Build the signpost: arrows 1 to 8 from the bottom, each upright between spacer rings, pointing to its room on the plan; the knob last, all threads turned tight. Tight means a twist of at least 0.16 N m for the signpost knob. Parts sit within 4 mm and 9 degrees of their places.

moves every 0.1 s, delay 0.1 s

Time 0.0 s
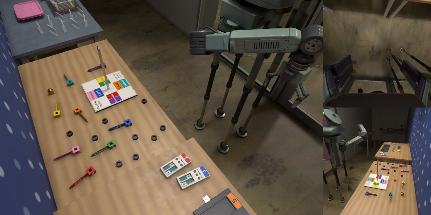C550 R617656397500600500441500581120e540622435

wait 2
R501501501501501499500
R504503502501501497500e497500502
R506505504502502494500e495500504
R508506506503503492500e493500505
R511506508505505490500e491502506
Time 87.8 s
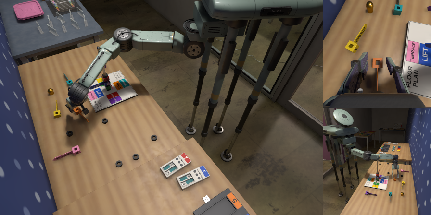C550 R386722441459582541570500571048e453657495

R501516502
R500517501
R500514501
R500507501500500500475
R500503500
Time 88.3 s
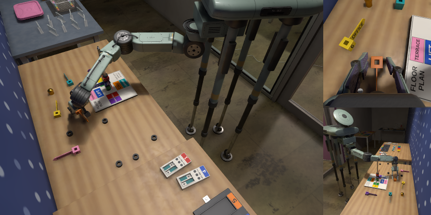C550 R386729442459582541570500571048e453661495

R500502500
hold
hold
hold
hold
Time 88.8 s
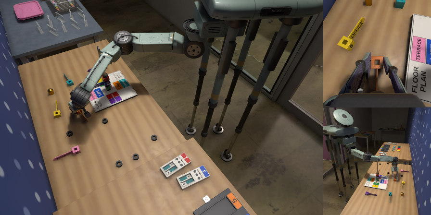C550 R386730442459582541570500571032e453661495

hold
R500495500e500493499
R501490499
R503484497500499500500
R505482494500497500500
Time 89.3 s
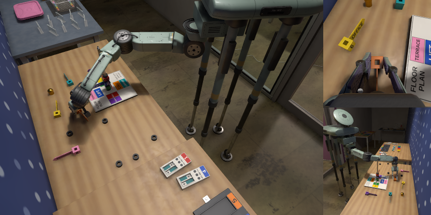C550 R386728442459582541570500571031e453659495

R510479490500494500500
R515477486500491500500
R519469484500487500500e502480509
R521462485500484499500e504473514
R521454489500482499500e505470517
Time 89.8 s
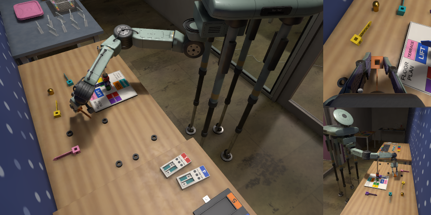C550 R393715435453582533558500582031e454650500

R519448495500482499500e507470522
R517444502500482500500e510469528
R515446508500483500500e512471531
R513445514500483500500e515472536
R512448519500484499500e517475538
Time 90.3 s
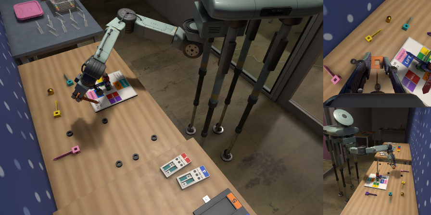C550 R401691435445582518532500595031e458637511

R511450525500484499500e519482542
R511451529500483500500e517497544
R511454533500483500500e517505545
R510458537500483500500e521504545
R510462541500483500500e525503545
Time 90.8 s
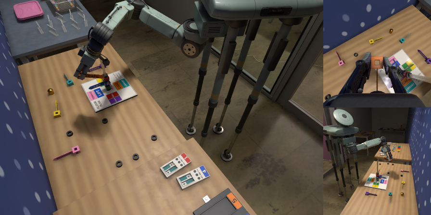C550 R408665447443582501503500600031e467631532

R512465545500482500500e528507546
R513469549500481499500e530512546
R513475549500481499500e531515543
R513483548500482500500e533515540
R513489544500484500500e531517535
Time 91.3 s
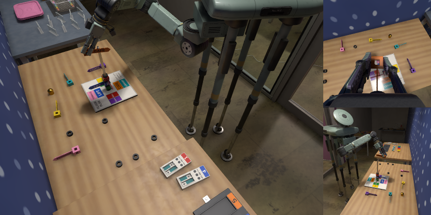C550 R415649469445582483471500596031e481636555

R511495537500487500500e524518526
R508500528500489499500
R505503518500493499500
R503504512500495500500
R502503506
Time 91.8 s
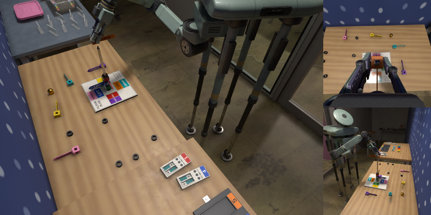C550 R420646486450582471451500587031e493645567

R501502503
R500501501
hold
hold
hold
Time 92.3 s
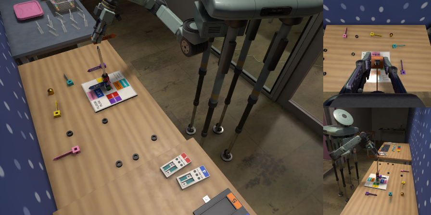C550 R421647487450582471449500586031e494647568

R500500500
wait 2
R501502496
R503504493
R503508493
R502512495
R501514497
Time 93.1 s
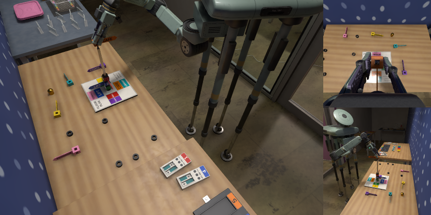C550 R421650485450582471449500586031e493647568

R501513498
R500512500e504503503
R500513500e504504503
R500516500
R498522499
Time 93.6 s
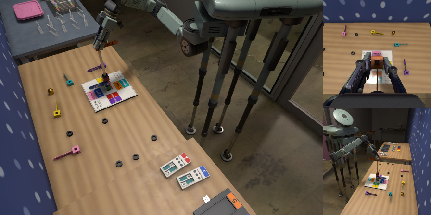C550 R422656485451582471449500586031e494650569

R498530499500500500500
R498539499
R498550499e507529506
R498554499
R499554499
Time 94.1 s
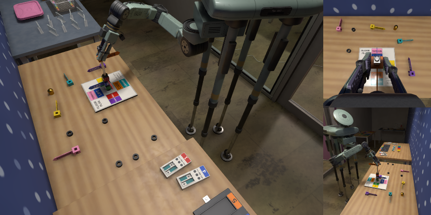C550 R422675485451582471449500586031e496661572

R499550499e509530503
R499542499e508523502
R498530499e506516502
R498519499
R498511499500500500517
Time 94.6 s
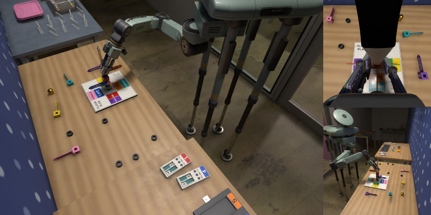C550 R422696485451582471449500586031e501674573

hold
R499502500
hold
hold
hold
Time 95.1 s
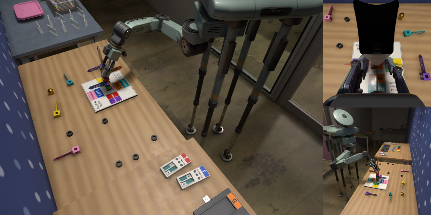C550 R422698485451582471449500586048e501676573

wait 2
R504497502
R509494505
R516489510
R520487512500500500497
R520487509500501500500
R518488501500502500500
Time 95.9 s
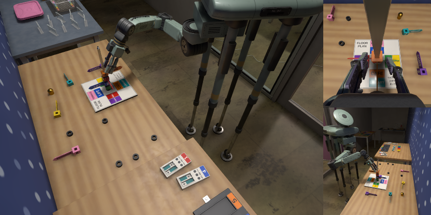C550 R427694488450582471449500586048e506675576

R517487489500504500500
R517487477500506499500e483479495
R520485464500508499500e469469487
R522484456500509500500
R523484449500509500500
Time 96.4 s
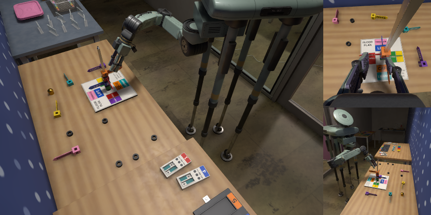C550 R437687481448582475457500590045e502667574

R521486448500509500500
R521489445500508500500e448459451
R520492446500506500500e454462445
R520496444500505499500e457467439
R519501443499504499500e462475435
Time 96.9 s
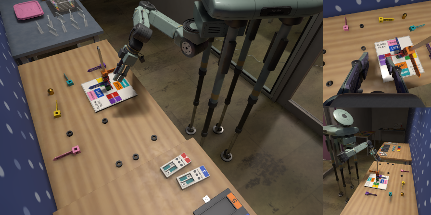C550 R447681454445582483470499595045e476647553

R518506445e470480436
R517509445
R517515445500498500500
R516520446500496500500
R516524448499495500500e488504445
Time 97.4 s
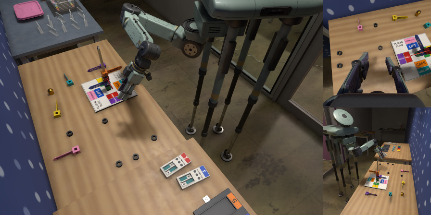C550 R456684425445582485473500596045e460638519

R515527450499494500500e492507448
R515530453499493500500e494512453
R514533454500493500500e495516455
R514537454500492500500e497520456
R514538456499492500500e500521459
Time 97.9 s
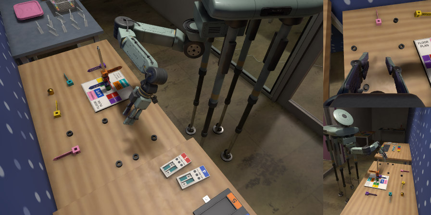C550 R463698399446582480464499593045e455642492

R514539458499491499500e502522463
R513538461499492499500e503522467
R511535466500493500500
R508531472499494500500
R505522482499495500500
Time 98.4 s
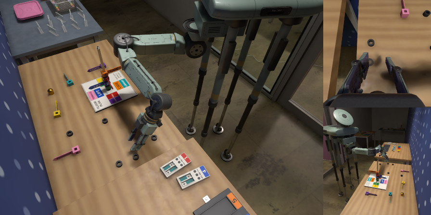C550 R470717378449582473453499588045e456652472

R503515489
R501508494
R500505497
hold
R500501500
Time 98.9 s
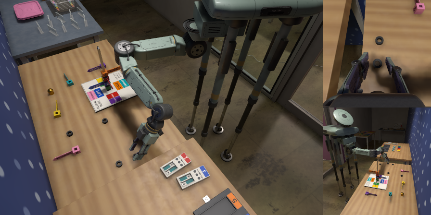C550 R471724372450582471449500586045e457658467

hold
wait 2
R500503501
R500508501
R500513501e500504499
R500515500500500500476e501504497
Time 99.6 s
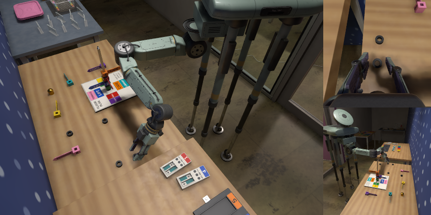C550 R471726373451582470449500586045e457659467

R500510500
R501505500
hold
hold
hold
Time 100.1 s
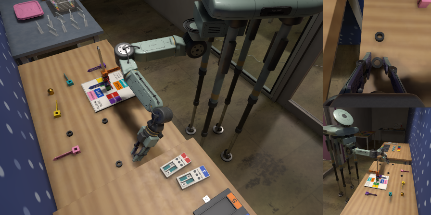C550 R471730373451582470449500586029e457660467

hold
hold
R500495500500500500490
R500488501
R498477505
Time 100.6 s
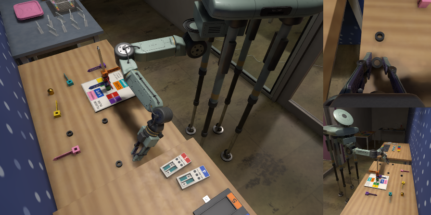C550 R472730373451582470449500586028e457660467

R495469511e497482514
R490462522500502500500e495476525
R487458532500503500500e495473534
R485457537501503500500
R484458539501503500500
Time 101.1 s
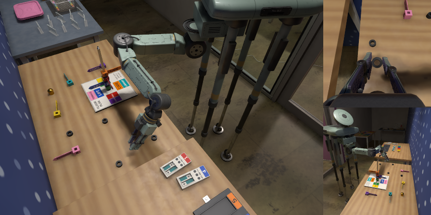C550 R468714381450582471450501587028e455650477

R484458539501503500500
R484457539500503500500e502478547
R484455537e506476545
R484454537
R485455536
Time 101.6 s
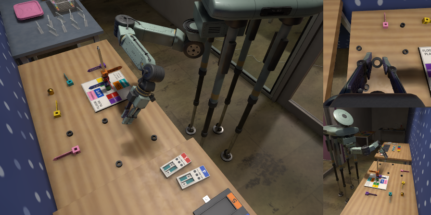C550 R461691400449582473454501589028e456639500

R484456537
R482459539501499500500
R480461542e515496548
R478465545500498500500e518500550
R478470545500498500500e519504547
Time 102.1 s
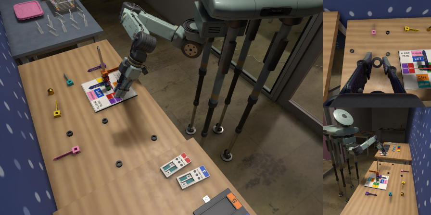C550 R453670420450582473453500588028e462635523

R477474547
R476477549500499500500
R475479550
R475482550501499500500e522515538
R474484552501499500500e523514534
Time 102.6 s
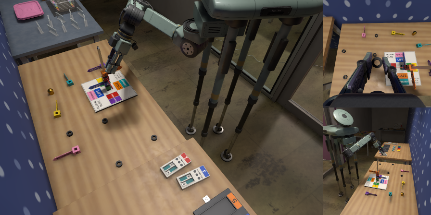C550 R442656445451582471450501587028e472641546

R475486551e522515530
R474487552e522516528
R474489550500499501500e521515524
R476492545
R480495539
